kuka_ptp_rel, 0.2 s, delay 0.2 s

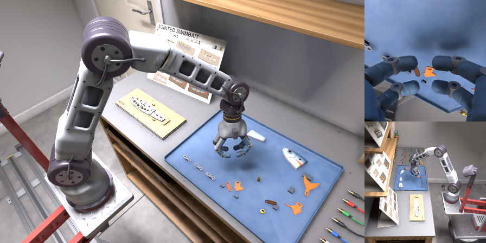R joints 32 27 103 -17 54 21, 736 -331 87, -16 -18 -97, 75 -66 0, 17, tips 19 -16 131, 18 16 130, -18 16 131, -18 -16 130. Torso joints 303. Base. Camera 290 -616 806, 44 54 -72, 70 -71 -9

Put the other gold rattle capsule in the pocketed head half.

PTP_REL {A1 3.19, A2 3.78, A3 -5.26, A4 0.05, A5 0.56, A6 -3.86}
GRIP(16.9)
